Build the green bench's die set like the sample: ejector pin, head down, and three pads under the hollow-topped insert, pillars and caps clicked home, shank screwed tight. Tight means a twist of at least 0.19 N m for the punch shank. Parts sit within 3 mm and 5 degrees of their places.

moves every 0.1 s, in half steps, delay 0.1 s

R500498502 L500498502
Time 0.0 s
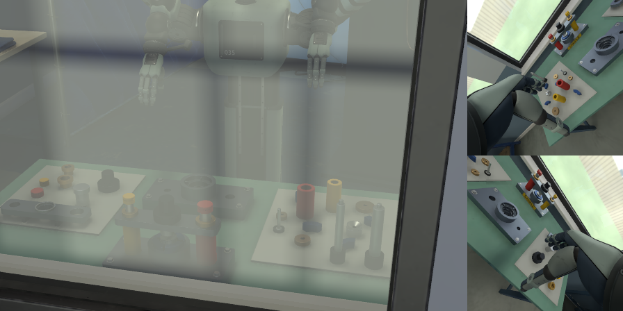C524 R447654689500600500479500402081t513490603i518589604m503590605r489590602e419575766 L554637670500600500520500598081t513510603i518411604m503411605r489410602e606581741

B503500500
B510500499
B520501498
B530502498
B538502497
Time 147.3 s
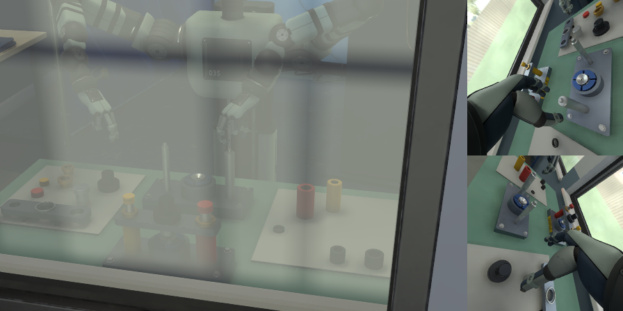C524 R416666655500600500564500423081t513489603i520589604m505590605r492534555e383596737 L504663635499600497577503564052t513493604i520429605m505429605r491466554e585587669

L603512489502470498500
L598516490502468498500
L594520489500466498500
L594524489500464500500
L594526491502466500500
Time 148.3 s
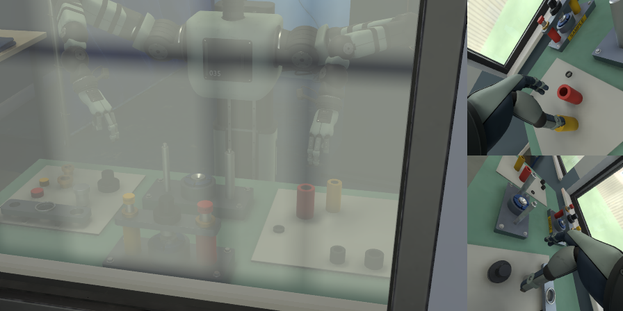C524 R416666655500600500564500423081t513489603i520589604m505590605r492534555e383596737 L556675629500600500528500596060t513497604i520425605m506425605r491466555e618616691

L545530498e517558521
L524524499500498498500e508530511
L512518502
L504512501
L500506502
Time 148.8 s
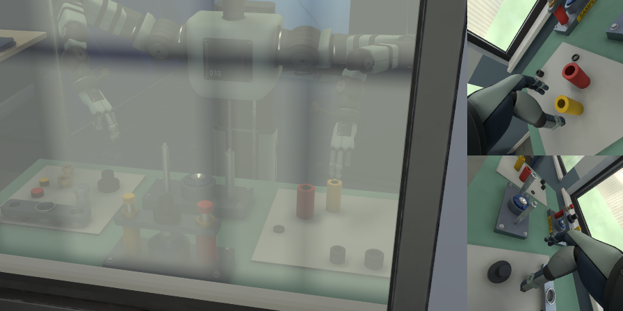C524 R416666655500600500564500423081t513489603i520589604m505590605r492534555e383596737 L565682628500600500523500597060t513497604i520425605m506425605r491466555e621625694

hold
hold
hold
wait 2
L498498502
hold
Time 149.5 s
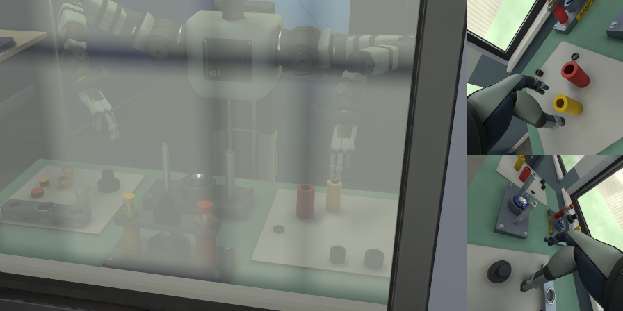C524 R416666655500600500564500423081t513489603i520589604m505590605r492534555e383596737 L564683628500600500523500597060t513497604i520425605m506425605r491466555e621625694

hold
hold
L498510502t500496500i500503500m500503500
L496522501t500494500i500504500m500505500
L496526501498500500500i500504500m500505500
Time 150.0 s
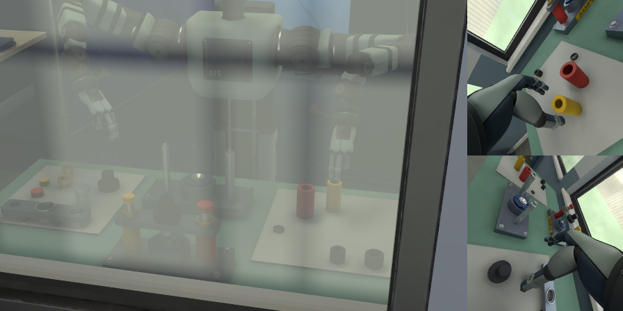C524 R416666655500600500564500423081t513489603i520589604m505590605r492534555e383596737 L564685628500600500523499597057t513495604i520426605m506426605r491466555e621625694

L496524501t500495500i500505500m500505500
L498520502t500495500i500505500m500505500
L500514502i500505500m500505500
L500510502t500496500i500505500m500505500
Lt500496500i500505500m500506500
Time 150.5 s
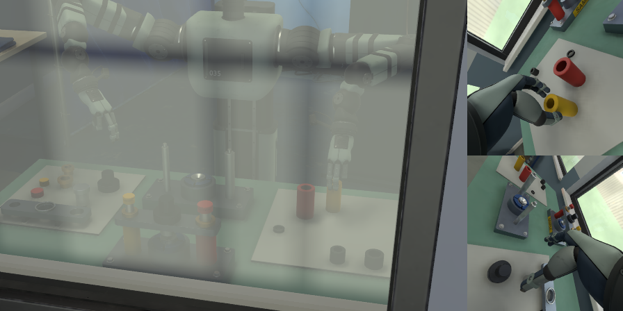C524 R416666655500600500564500423081t513489603i520589604m505590605r492534555e383596737 L563691628500600500523500597041t513488604i520434605m506435606r491466555e621625693

L502502502t500496500i500505500m500506500
Lt500496500i500506500m500506500
Lt500501500i500505500m500503500
Li500506500m500500499
Lt500495499i500501499m500503499
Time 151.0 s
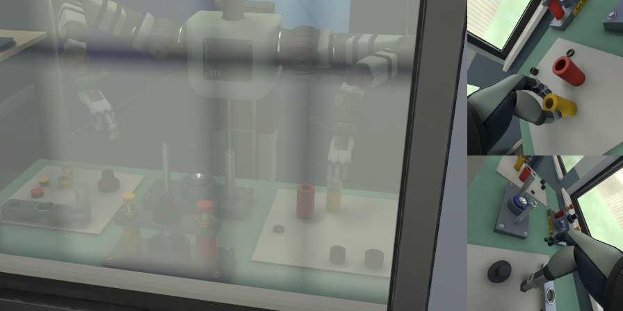C524 R416666655500600500564500423081t513489603i520589604m505590605r492534555e383596737 L563691628500600500523500597034t513487605i520441606m506440606r491466555e621625693

Lt500489498i499502499m500505498r500500498
Lt501487498
Li499504499r500500497
L500496502m499506498
L500484502i500505499r500500498
L498468502r500500498
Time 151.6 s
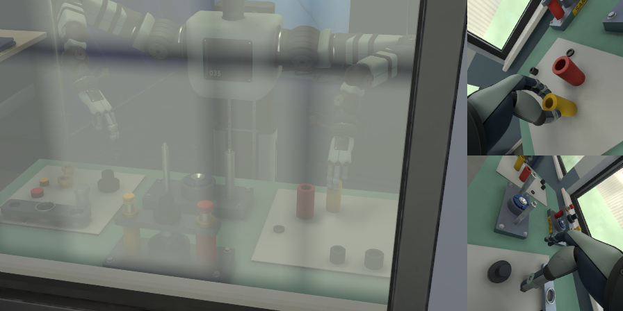C524 R416666655500600500564500423081t513489603i520589604m505590605r492534555e383596737 L563691628500600500523500597032t513485604i520441605m505441605r491466552e621625693

L495446503500504500500r500500498
L489428506500508500500t500488498r500500498
L475412508500512500500i499505499r500499498
L458402510500514500500r500499498
L442404512500516500500
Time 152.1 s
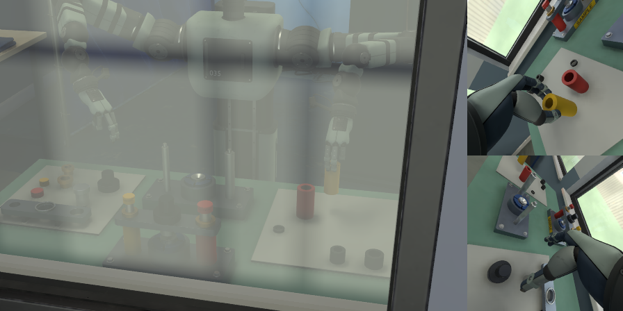C524 R416666655500600500564500423081t513489603i520589604m505590605r492534555e383596737 L559673629500600499530501595031t513484604i520441605m505441605r491465549e619616691

L431414514500518500500e465424475
L419424515500520500500r500499499e458428470
L413432518502520500500
L406440519502520500500
L402448518500520500500
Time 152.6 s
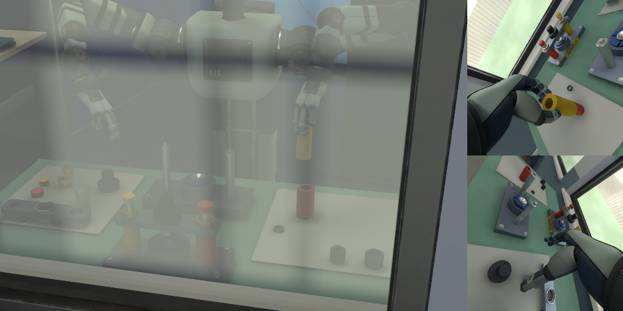C524 R416666655500600500564500423081t513489603i520589604m505590605r492534555e383596737 L539652632500600500546500589031t513484604i520441605m505441605r491464547e607595685

L400456520500522500500
L398462520500522502500
L396468519500522502500
L396472521500522502500e423464471
L396478521500520502500
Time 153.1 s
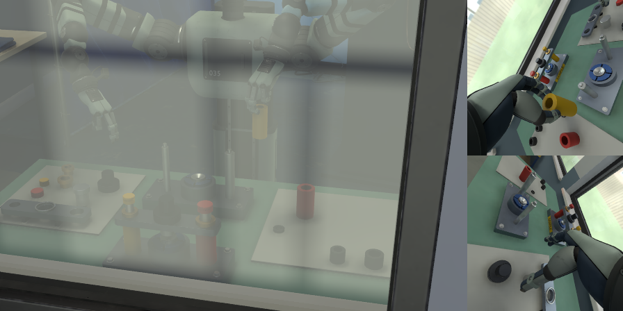C524 R416666655500600500564500423081t513489603i520589604m505590605r492534555e383596737 L514642636500600500561500580031t513484604i520441605m505441605r491464547e591582679

L394484521500520502500
L394488521500520500500
L394492521500518500500
L394498521500516502500
L396504521500514502500
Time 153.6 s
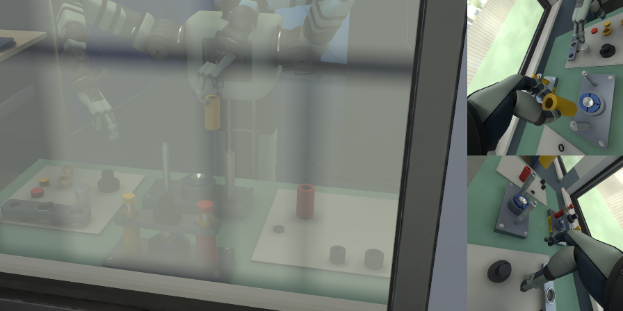C524 R416666655500600500564500423081t513489603i520589604m505590605r492534555e383596737 L482638641501600500575500566031t513484604i520441605m505441605r491464547e563574673

L404512520500512500500
L415518518500508500500
L435526513500504502500
L460532508
L483528506
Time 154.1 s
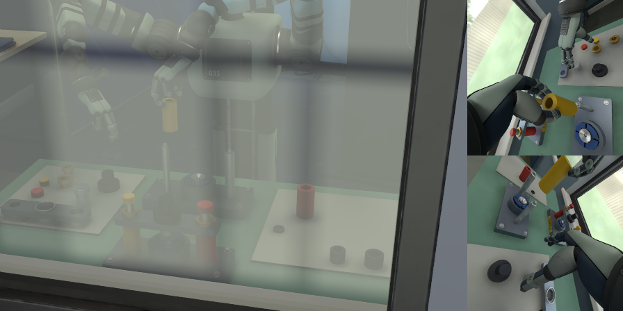C524 R416666655500600500564500423081t513489603i520589604m505590605r492534555e383596737 L460642644501600500580499560031t513484604i520441605m505441605r491464547e545575671

L497522504
L504514503
L504506501
hold
hold
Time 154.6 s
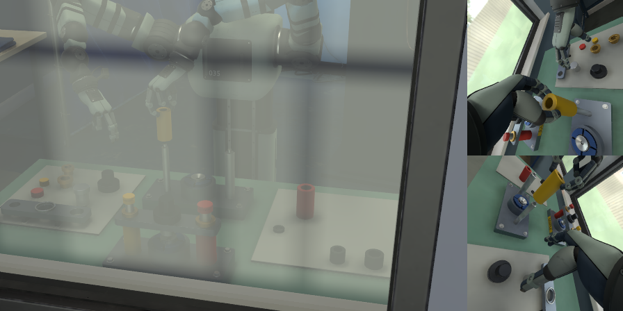C524 R416666655500600500564500423081t513489603i520589604m505590605r492534555e383596737 L458648645500600500580500560031t513484604i520441605m505441605r491464547e542577669

hold
hold
L504498503
hold
L506500503
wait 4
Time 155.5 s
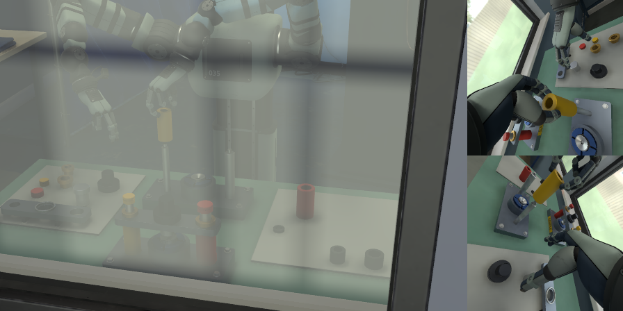C524 R416666655500600500564500423081t513489603i520589604m505590605r492534555e383596737 L458648645500600500580500560031t513484604i520441605m505441605r491464547e542577669

L502502500
L502506500498500500500
L502508500
L504508503
L504508503
L504506503
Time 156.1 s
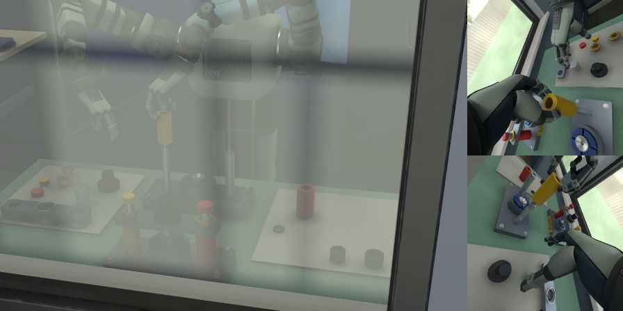C524 R416666655500600500564500423081t513489603i520589604m505590605r492534555e383596737 L458650644500600499580500560031t513484604i520441605m505441605r491464547e541578669

L504508503
L502508502t499489498m501507498
L502508502
L502508500
L504508501
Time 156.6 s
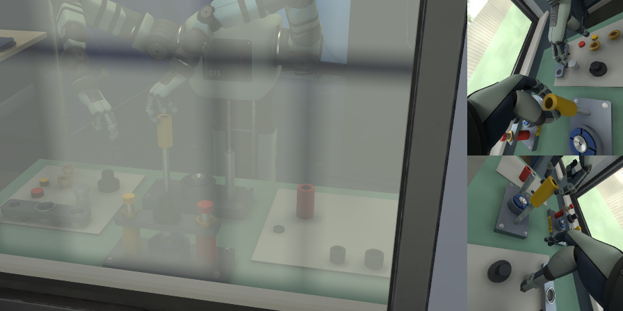C524 R416666655500600500564500423081t513489603i520589604m505590605r492534555e383596737 L458653644500600499580500560031t512485604i520441605m506441605r491464547e541578668

L504506503
L504508503
L504508503
L502504502
L502502502t501488498
